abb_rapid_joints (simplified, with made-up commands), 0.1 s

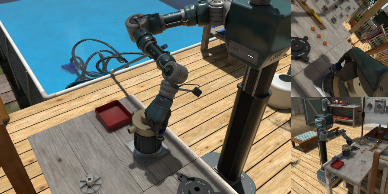R joints 75 37 -95 119 36 -70 74, 484 5 168, 0 0 -100, 95 32 0, 9, tips 19 30 124, 15 65 125, 6 43 69, -10 40 61, -21 40 55. Torso joints 782. Base. Camera 907 528 856, -44 -65 -62, -82 57 0
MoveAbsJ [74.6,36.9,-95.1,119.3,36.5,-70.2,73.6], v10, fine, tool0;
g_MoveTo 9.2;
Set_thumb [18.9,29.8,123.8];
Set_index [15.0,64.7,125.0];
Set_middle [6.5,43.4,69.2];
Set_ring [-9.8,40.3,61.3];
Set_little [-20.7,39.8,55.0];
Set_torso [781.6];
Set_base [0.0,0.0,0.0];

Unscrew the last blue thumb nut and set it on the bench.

MoveAbsJ [75.7,36.9,-94.1,119.8,38.3,-71.1,73.1], v100, fine, tool0;
g_MoveTo 0.0;
Set_thumb [14.8,46.7,118.8];
Set_index [18.0,44.6,119.0];
Set_middle [6.5,43.4,66.2];
Set_ring [-9.8,40.3,58.3];
Set_little [-20.7,39.8,53.0];
Set_base [-0.2,0.1,0.0];
